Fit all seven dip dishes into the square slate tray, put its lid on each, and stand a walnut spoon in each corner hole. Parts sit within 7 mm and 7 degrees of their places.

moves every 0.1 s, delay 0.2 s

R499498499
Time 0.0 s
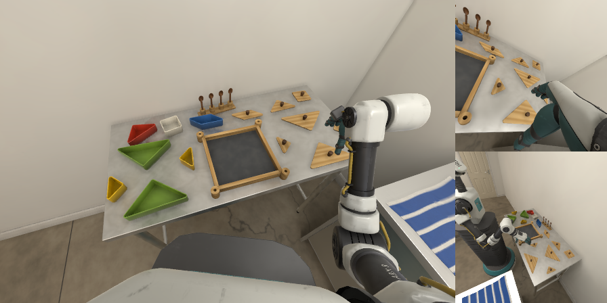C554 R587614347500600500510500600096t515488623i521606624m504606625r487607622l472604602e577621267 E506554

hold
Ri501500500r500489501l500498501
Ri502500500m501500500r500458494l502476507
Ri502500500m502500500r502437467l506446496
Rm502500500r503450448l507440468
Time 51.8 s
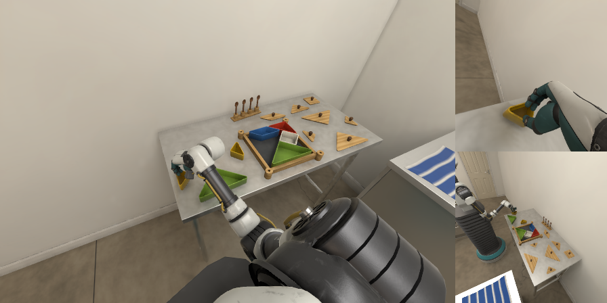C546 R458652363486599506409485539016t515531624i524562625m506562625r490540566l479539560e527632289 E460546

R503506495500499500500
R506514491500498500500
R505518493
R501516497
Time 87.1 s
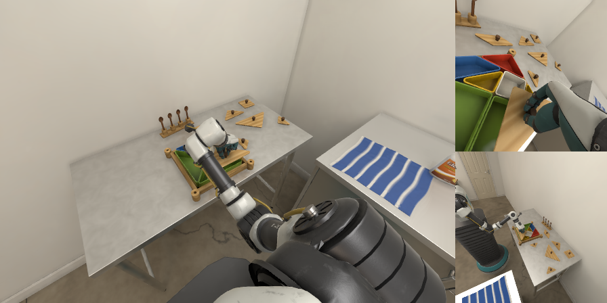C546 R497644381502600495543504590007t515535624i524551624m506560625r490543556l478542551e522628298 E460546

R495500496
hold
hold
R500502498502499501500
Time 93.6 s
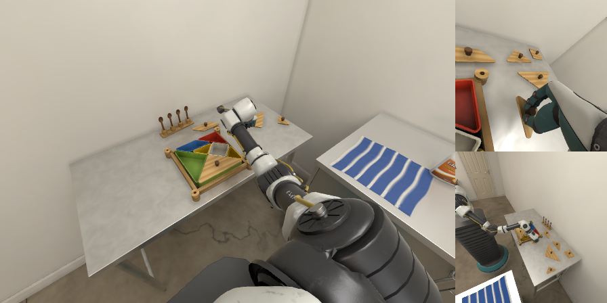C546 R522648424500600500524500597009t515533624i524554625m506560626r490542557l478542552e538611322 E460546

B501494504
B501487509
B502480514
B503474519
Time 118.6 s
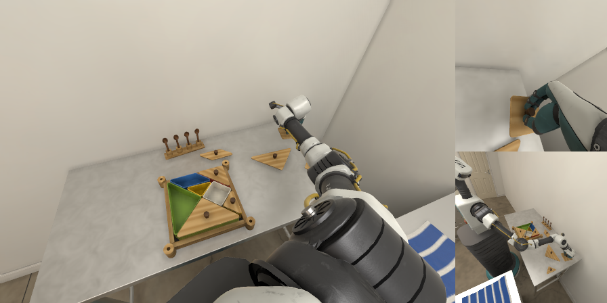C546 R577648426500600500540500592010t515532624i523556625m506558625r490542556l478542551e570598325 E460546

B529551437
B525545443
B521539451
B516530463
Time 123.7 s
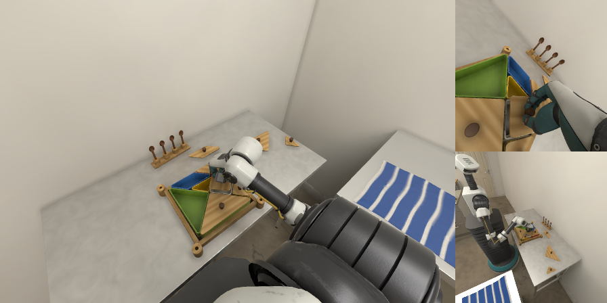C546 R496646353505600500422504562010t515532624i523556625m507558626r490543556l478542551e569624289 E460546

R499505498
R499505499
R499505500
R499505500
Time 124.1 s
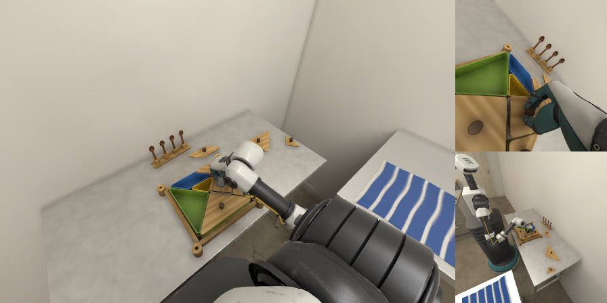C546 R497649353504600502422502563010t515532624i523556625m507558626r490543556l478542551e569625286 E460546

R499504499
hold
hold
hold
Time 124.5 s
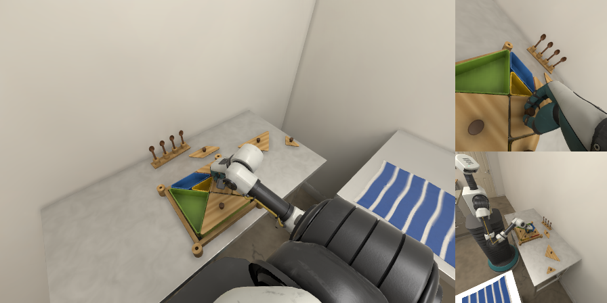C546 R497651352505600501423503563010t515532624i523556625m507558626r490543556l478542551e569626285 E460546

Rt500507498i500497499m500496498
R499498500t501500500i500499500m500499500
Rt500498500i500502500m500502500
Rt500496500i500504500m500504500
R498498499t499492500i500511500m500512500r500499502l500499501
R498496499i500512500m500512499r500499504l501497503
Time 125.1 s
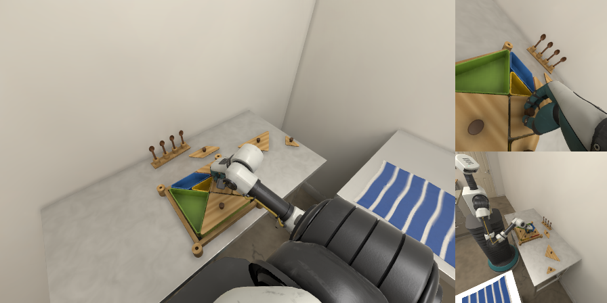C546 R497651353505600502423503563013t516530624i524557625m507558626r490543556l478542551e569626285 E460546

R499488499t500498500i500508500m499506499l501498505
R500479503500501499500t500498500i500505500m499503499r500499506
R506479516500506500500m500501500r500499505l500500502
R514484531501511501500r500499505l500500502
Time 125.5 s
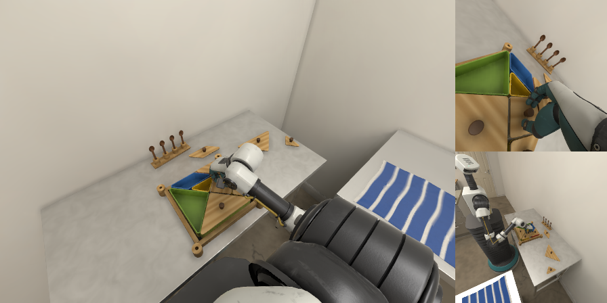C546 R497649353504600502422502563031t515523624i524569625m507570625r490541560l479539554e569625286 E460546

R522492544501515501500r500500502
R528496552500519501500r500500501l500500502
R533498555500521501500r500500501
R536498554501522501500l501500502
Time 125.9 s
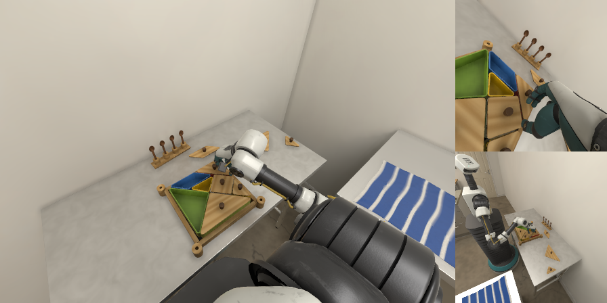C546 R503643364504600502432502573034t515522624i524571625m507571625r490540565l478539557e578615297 E460546

R539500551502522500500
R542502548501522500500
R545503545501522501500
R548505542501522501500
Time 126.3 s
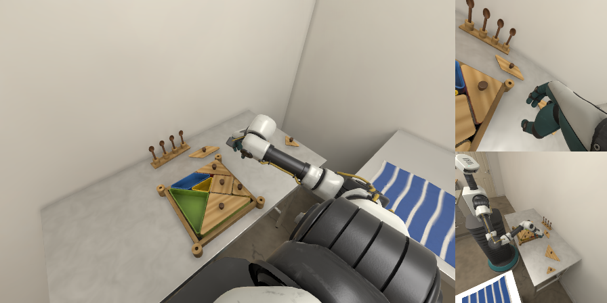C546 R518642387503600501458501591034t515522624i524571625m507571625r490540566l479539559e582604307 E460546

R551506539501522500500
R553508536501522500500
R556509532501522500500
R556511528501522500500
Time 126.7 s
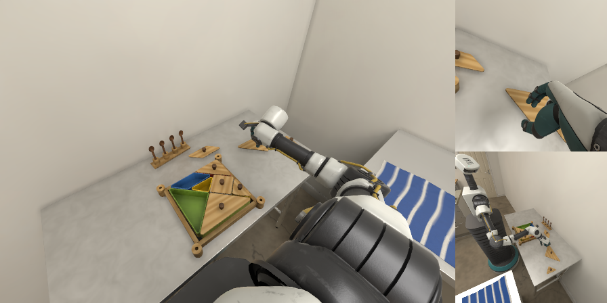C546 R538645405501600500488500599034t515522624i524571625m507571625r490540566l479539559e582600311 E460546

R558511524500521500500
R557512520500520500500
R553512516500518500500
R546512511500516500500
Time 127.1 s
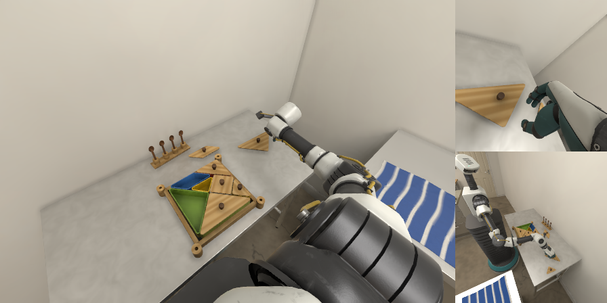C546 R562649418500600500520500598034t515522624i524571625m507571625r490540566l479539559e578599315 E460546

R533509506500511499500
R521506503500507499500
R509503500
hold
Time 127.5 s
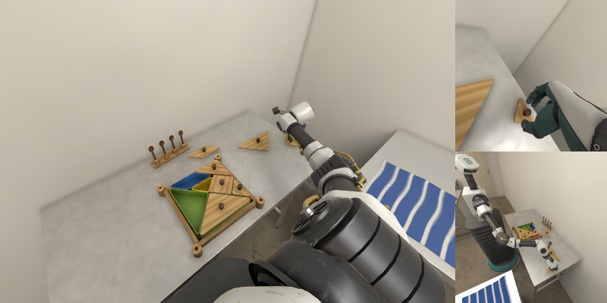C546 R582654424499600500542500591034t515522624i524571625m507571625r490540566l479539559e572599320 E460546

hold
hold
hold
hold
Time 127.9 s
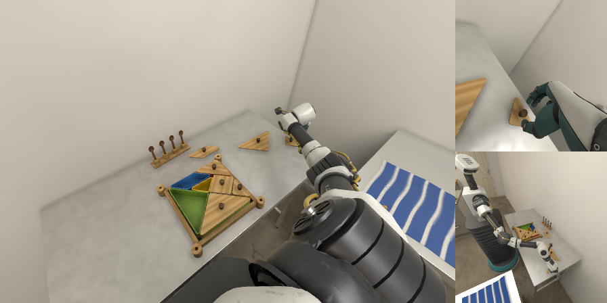C546 R584655425500600500544500590034t515522624i524571625m507571625r490540566l479539559e570599321 E460546

hold
R500497497
hold
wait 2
R498505500t500505500i500496500m500495500
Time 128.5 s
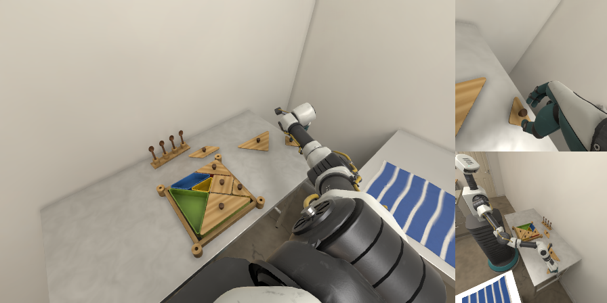C546 R584655425500600500544500590034t515522624i524571625m507571625r490540566l479539559e571599321 E460546

R497513501
R497517500t500505500i500496500m500495500
R498514499t500504500i500496500m500495500
R499507498t500504500i500496500m500495500
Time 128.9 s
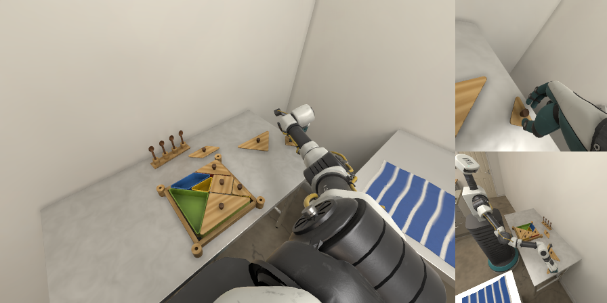C546 R584658426500600500544500590027t515526624i524568625m507567625r490540566l479539559e567600322 E460546

Rt500504500i500496500m500495500
Rt500504500i500496500m500495500
Rt500504500i500496500m500495500
Rt500499500i500496500m499500500
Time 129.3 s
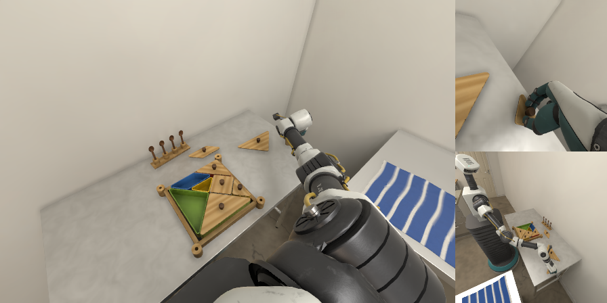C546 R584662426500600499544501590017t515530624i524563625m507562625r490540566l479539559e564601323 E460546

Ri500496500m500501499
Ri500495500
Ri500495500
Ri500495500
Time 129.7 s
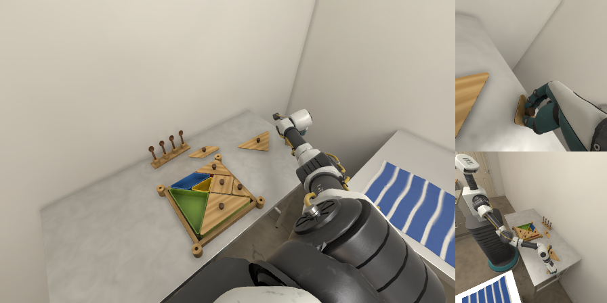C546 R584662426500600500544500590015t515530625i524558625m506561626r490540566l479539559e564601323 E460546

R499496498t500501500i500495500
R499489498t500506499i499499499m500498500r500500499
R500480498t501509498i499498499m499496499r500500497l500500498
R500474497t501509498i499499499
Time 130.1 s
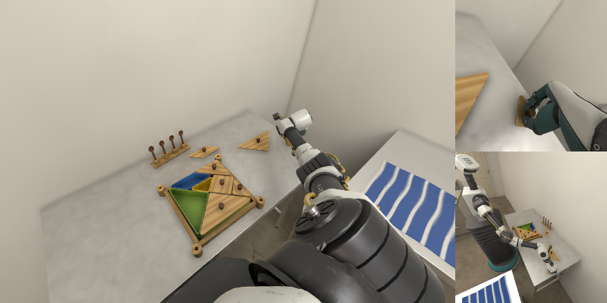C546 R584662426500600500544500590013t515529625i524553626m507561625r490540566l479539559e564601323 E460546

R499472497t501508498i499497499m500495498r500500497l501500497
R499474498t500508497i499496498r500500497
R500479498m500494497r500500497l501501498
R499487498t500509498m499493498r500500497l500500498
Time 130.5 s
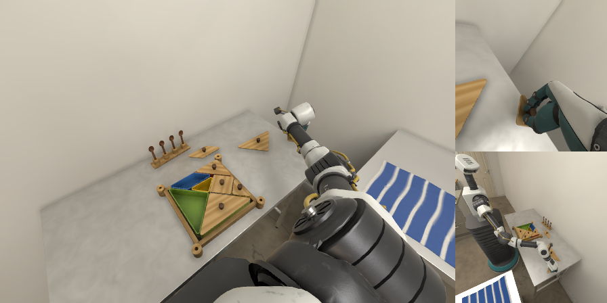C546 R584653426500600500544500590009t516533624i523552625m506561625r490540563l479539557e570598322 E460546

Rm499493498r500500497l500500498
Rt500510498l500500498
Rt500510497m500493497r500501497l500501498
Rt500511497m500492497l500501498
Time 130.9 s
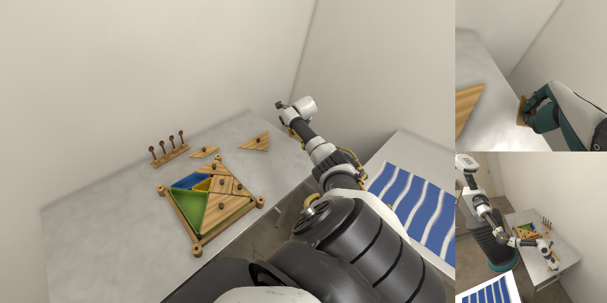C546 R584648426500600500544500590007t515534624i523551624m506560625r490540560l479539554e573596321 E460546

R495497497500498500500i499497499
R486494495500496500500m500492496r500501499l500501499
R473492492500492500500t499511496m500491496
R460490489501487500500t499512496r499501499l500501499
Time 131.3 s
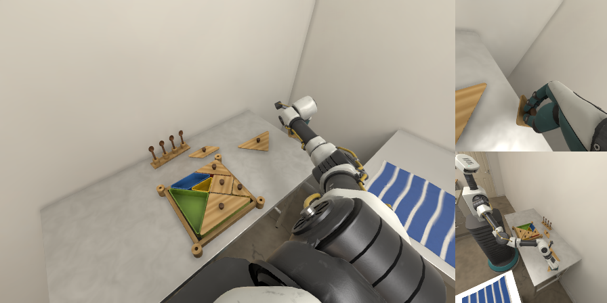C546 R582648425500600499543500590007t515534624i523551624m506560626r490541557l479541552e573596321 E460546

R451490485501483499500
R444491482500480499500t500513496r499501499
R440492479499479500500
R440493476499479500500
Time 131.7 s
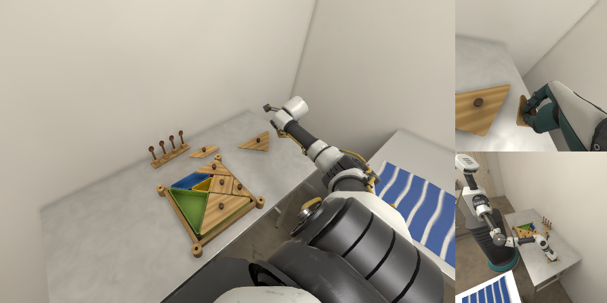C546 R565645421501600501524499597007t515534624i523551624m506560625r490542556l478542551e578597317 E460546

R441494474500478500500r500501500
R442494471500478500500
R443495468499478500500
R445495466499478500500
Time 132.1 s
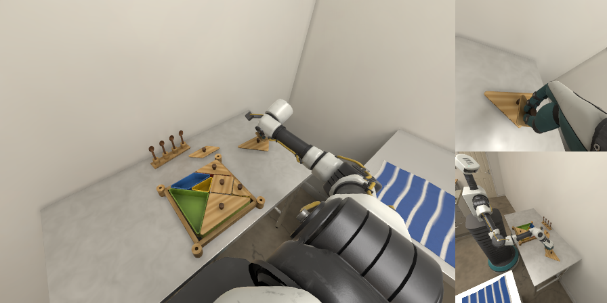C546 R541642411502600501493499600007t515534624i523551624m506560625r490543556l478542551e579600314 E460546

R447495464499477500500
R449494461499477500500
R450495459499478500500
R452495457500478500500
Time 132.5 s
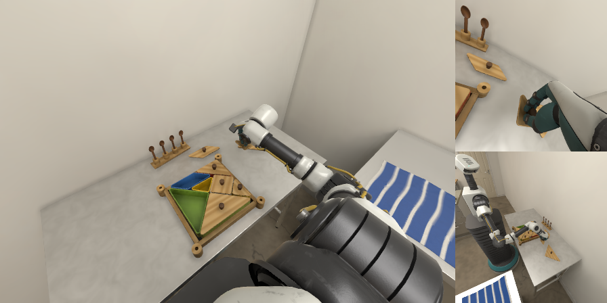C546 R518641396502600501461500592007t515534624i523551624m506560625r490543556l478542551e576607311 E460546

R455495455500478500500t499513496i500498500
R457496453499478499500
R459498451499479499500
R461499450499479500500
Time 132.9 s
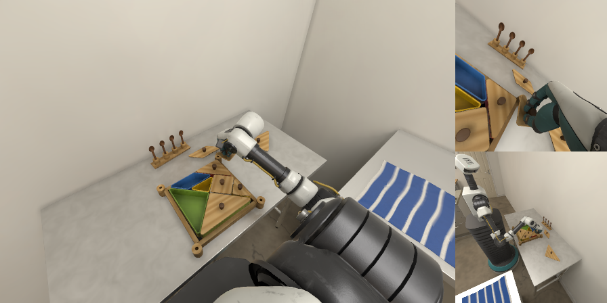C546 R499639378503600502434501575006t515534624i523551625m506560625r490543556l478542551e567616306 E460546

R465502452499481500500
R471508459499484499500
R479513468499488499500
R487514479499492500500
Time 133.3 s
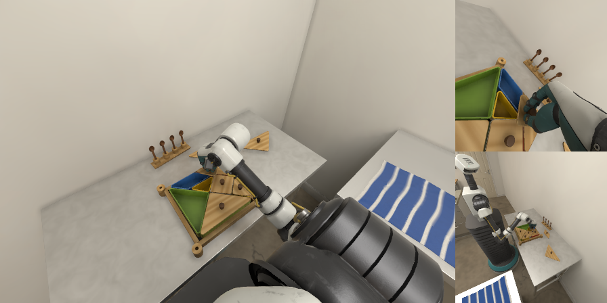C546 R484640358503600502415502553006t515534624i523550625m506560625r490543556l478542551e552628295 E460546

R493510489499496500500
R497505495t498513496i500499499m499490495
hold
R499499499500500500500t498510497i499500500m499491496
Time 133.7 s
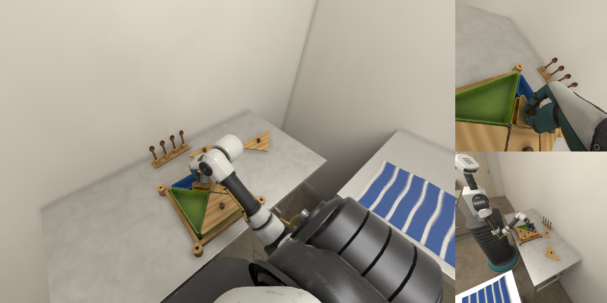C546 R479645351504600501410503544006t515534624i523550625m506560625r490543556l478542551e542633286 E460546

Rt498508497i500501500m500492496
hold
R499502499501502499500
R498506499501503499500
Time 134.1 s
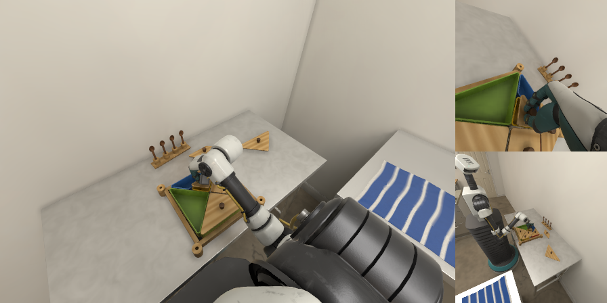C546 R479646351504600501410503544007t514534624i523551624m506560625r490543556l478542551e542633285 E460546

R498508498
R499507499500501499500
R499507499
R499506499
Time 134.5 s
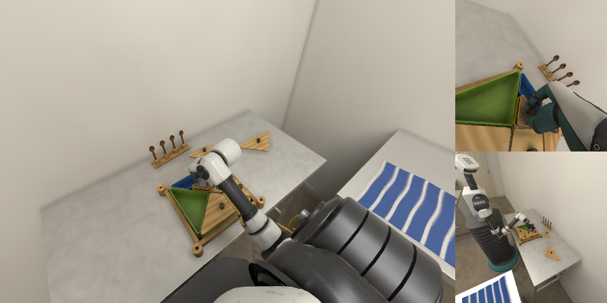C546 R479649350505600501412504547007t514534624i523551624m506560625r490543556l478542551e540634283 E460546

hold
hold
hold
hold
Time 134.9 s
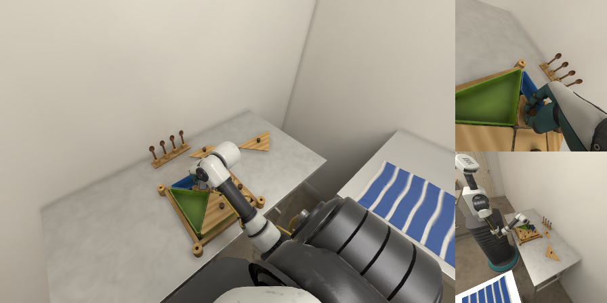C546 R479651350505600501412504547007t514534624i523551624m506560625r490543556l478542551e539635281 E460546

R499499500
hold
R499499500
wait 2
R499498500t499507498m500493497
R499497500t500502499m500498499
Rt500499500i500501500m500501500
Rt500497500i500504500m500503500
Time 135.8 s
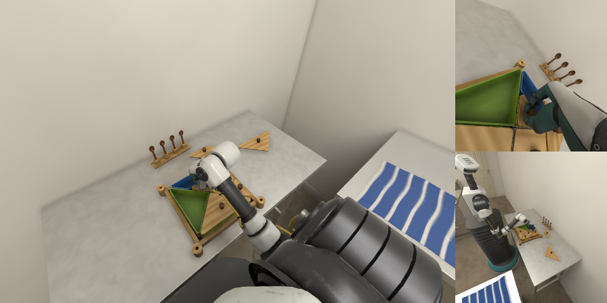C546 R479651351505600501412504547007t514534624i523551624m506560625r490543556l478542551e539635282 E460546

Rt500495500i500506500m500505500
R500497499t500491500i501516501m500510500r500498503l500498504
R500489499t501494500i500514501m500508500r500497504l500499503
R499481501i500510501m500504500r500498507l501498506
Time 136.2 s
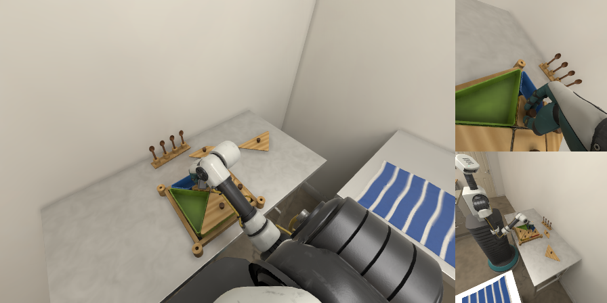C546 R479651351505600501412504547016t514529624i523556624m506564625r490543556l478542551e539635282 E460546

R498480513500499500500t501497500i500506500m500502500
R497486528500498501500r500499503l500500503
R496495544500497501500r500500502l500500502
R495501554499497501500r500500502
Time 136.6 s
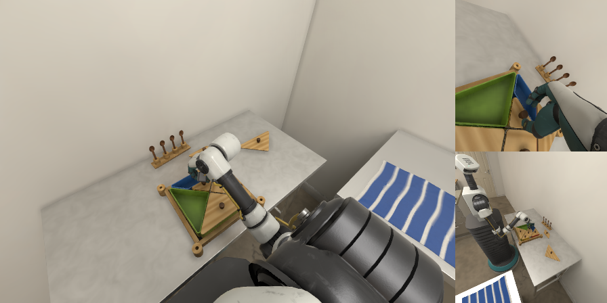C546 R479644355505600502411504546032t515523624i524570625m506571625r490540563l479539557e539633287 E460546

R494505558499496502500
R494508558500496502500l501500501
R495510558501496502500r500500501
R495512555501497502500
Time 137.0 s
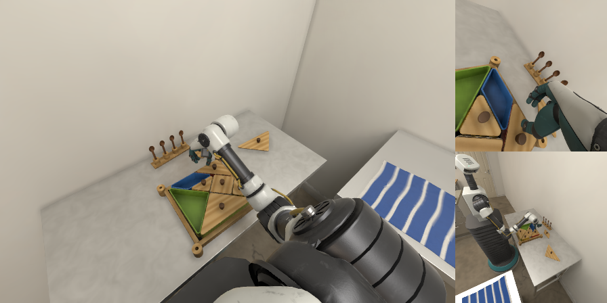C546 R477646377503600500409503541035t515522624i524571625m506572625r490540565l478539559e538625304 E460546

R496512549501497502500
R496512541501497501500
R497510531
R497509520501499500500
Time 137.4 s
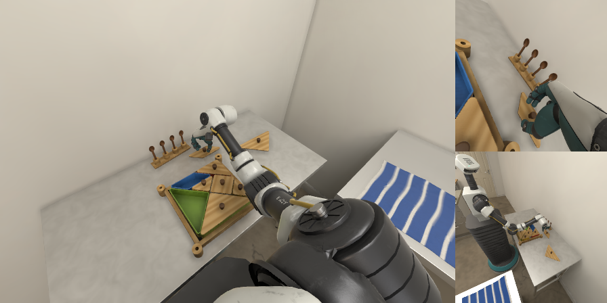C546 R475651399500600499407501537035t515522624i524571625m506572625r490540566l479539559e529615318 E460546

R499505509501499500500
R499501502
R500499499
hold
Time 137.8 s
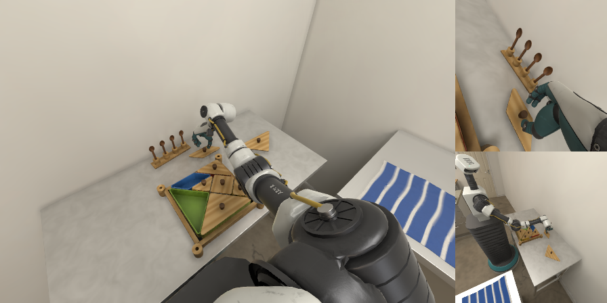C546 R474655407500600500406500535035t515522624i524571625m506572625r490540566l479539559e522606325 E460546

R500498498500500500500
R500500498t500504500i500496500m500496500
R500508499
R500514499t500504500m500496500
R499515498t500503500i500496500m500496500
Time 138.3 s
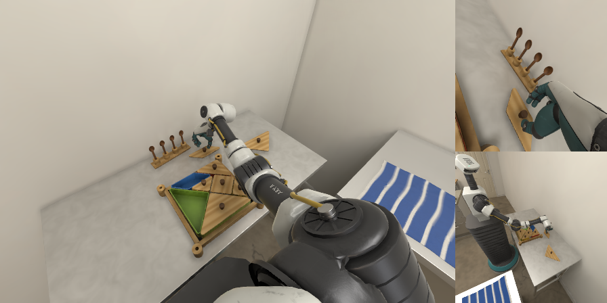C546 R474655407500600500406500535033t515523624i524570625m506571625r490540566l479539559e521606325 E460546

R499512498t500503500m500496500
R500506498t500503500i500496500m500496500
Rt500503500i500496500m500496500
R500498498t500503500i500496500m500496500
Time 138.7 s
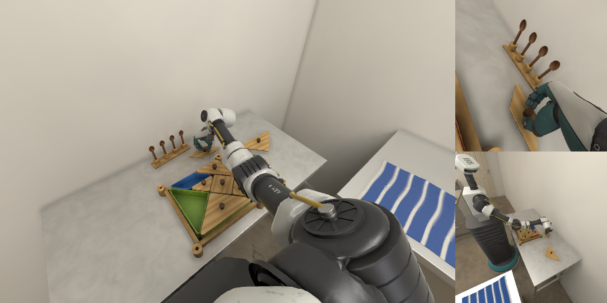C546 R474662407500600500406500535023t515527624i524565625m506565625r490540566l479539559e520605325 E460546

Rt499503500i500496500m500496500
Rt499498500i500496500m500496500
Ri500496500m500496500
Rt500498500i500495500m500501500
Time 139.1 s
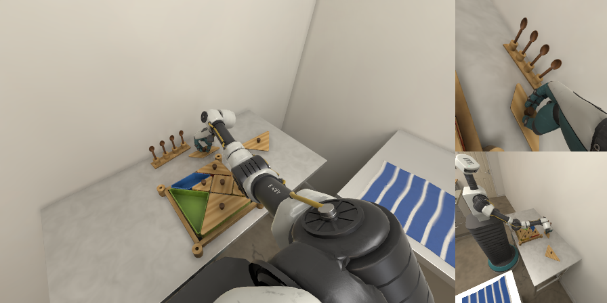C546 R474662407500600500406500535015t515531624i524560625m506560625r490540566l479539559e520605325 E460546

Ri500495500m500502500
Ri499495500
R500495498t501504499i499499499m500498499
R500487498t501509498i499499499m500496499r500501498l500500498
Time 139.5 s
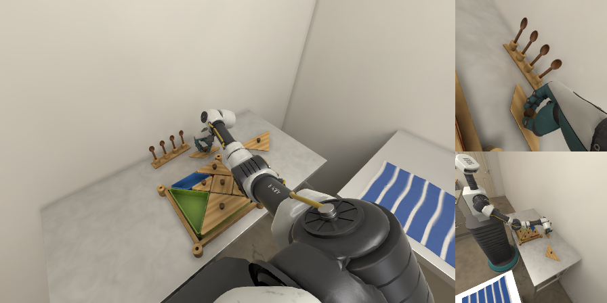C546 R474662407500600500406500535015t515528624i524556626m506560625r490540566l479539559e520605325 E460546

R500479499r500500497
R500473499i499497499m500497499r500500497l501500497
R500472498t500507498i499496498m499495498r500500497
R500475498t500508498r500500497l501501498
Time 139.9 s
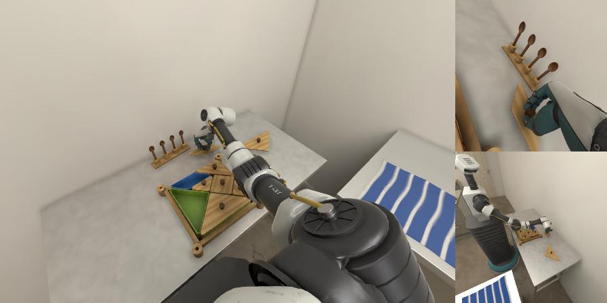C546 R474658407500600500406500535012t515530624i524555625m507559625r490541564l479539558e521606325 E460546

R501481498r500500497l500500498
R501489499r500500497l500500498
R500495499l500500498
Rr500501497l500501498
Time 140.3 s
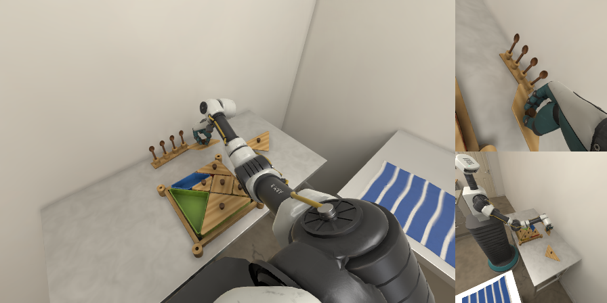C546 R474649407500600500406500535011t515531624i523554625m506558625r490540561l479540555e522606326 E460546

hold
hold
Rt500508498m500495498r500501499l500501499
R500498498
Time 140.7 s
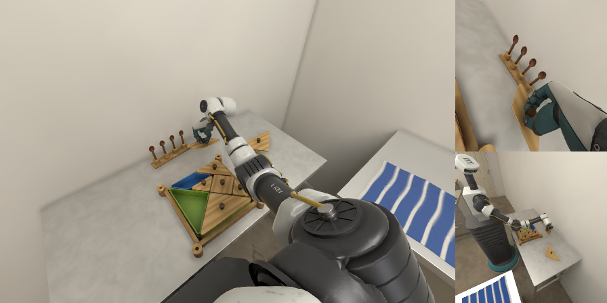C546 R474648407500600500406500535011t515531624i523554624m506558625r490541557l479541552e522605326 E460546

R500498497
Rr500501499l500501499
hold
hold
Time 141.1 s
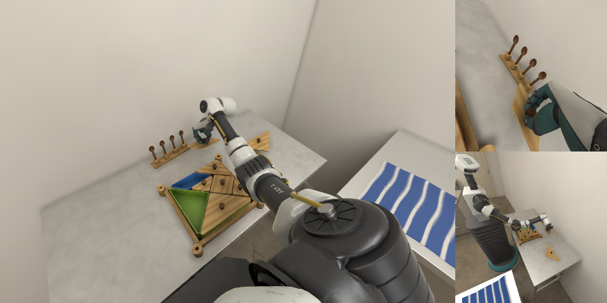C546 R474648407500600500406500535010t515531624i523554624m506558625r490542557l478541552e522606326 E460546

R491495492
R481493484
R469492473
R462492462500499500500
R464492451500499499500
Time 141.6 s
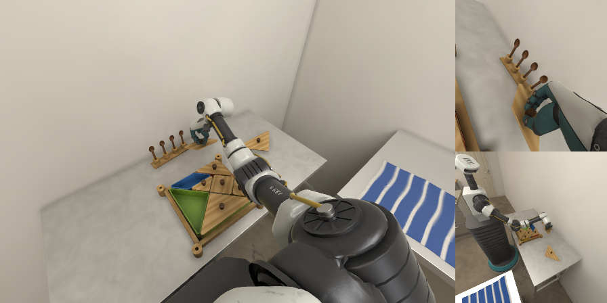C546 R470647404500600500406500535010t515531624i523554624m506558625r490542556l478542551e521607324 E460546

R473494443t499509498i500497500m500495498r499501500
R489496438t499510497i499497499m500494497
R505498437499499499500t499511497i499496499m500493497
R518499442t500512496
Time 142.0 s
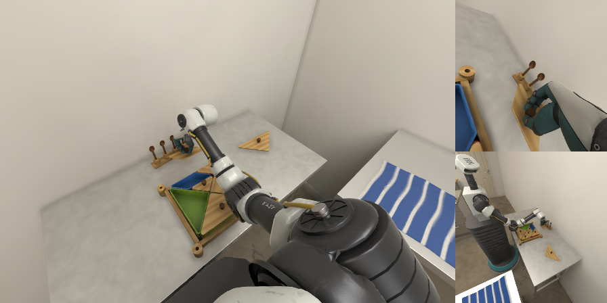C546 R457645386501600500406501535010t515531624i524554625m506558625r490543556l478542551e515618312 E460546

R524500452t500512497
R521502465
R515503477m500492496
R507502489
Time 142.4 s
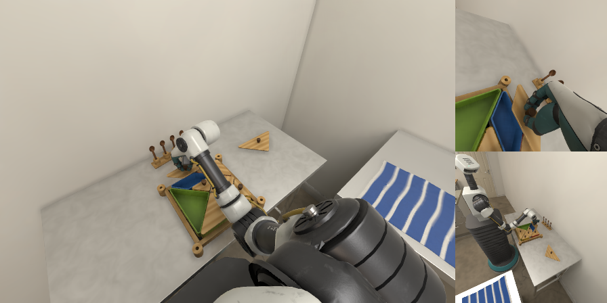C546 R462645363502600500406501534010t514532624i523554625m506558625r490543556l478542551e522629296 E460546

R502500496t500509498m500493497
Rt500507498i500498499m499494497
hold
hold
